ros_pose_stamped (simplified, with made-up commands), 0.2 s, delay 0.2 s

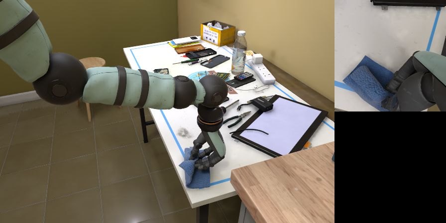R 434 21 40, -58 15 -80, 77 -20 -60, 0, tips 14 39 125, 21 50 125, 5 49 126, -11 47 122, -28 48 110. Camera 229 -483 586, 20 80 -57, 96 -29 -6
pose: {position: {x: 0.4336, y: 0.0211, z: 0.0398}, orientation: {x: -0.750, y: -0.581, z: 0.193, w: 0.251}}
gripper: {position: 0.0000}
thumb: {thumb_x: 0.0140, thumb_y: 0.0387, thumb_z: 0.1246}
index: {index_x: 0.0206, index_y: 0.0499, index_z: 0.1253}
middle: {middle_x: 0.0050, middle_y: 0.0486, middle_z: 0.1263}
ring: {ring_x: -0.0108, ring_y: 0.0473, ring_z: 0.1221}
little: {little_x: -0.0283, little_y: 0.0484, little_z: 0.1095}

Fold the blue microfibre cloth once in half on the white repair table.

pose: {position: {x: 0.4456, y: 0.0169, z: 0.0268}, orientation: {x: -0.725, y: -0.570, z: 0.237, w: 0.305}}
thumb: {thumb_x: 0.0167, thumb_y: 0.0556, thumb_z: 0.1184}
index: {index_x: 0.0196, index_y: 0.0406, index_z: 0.1213}
middle: {middle_x: 0.0050, middle_y: 0.0426, middle_z: 0.1232}
ring: {ring_x: -0.0103, ring_y: 0.0473, ring_z: 0.1221}
little: {little_x: -0.0288, little_y: 0.0483, little_z: 0.1095}
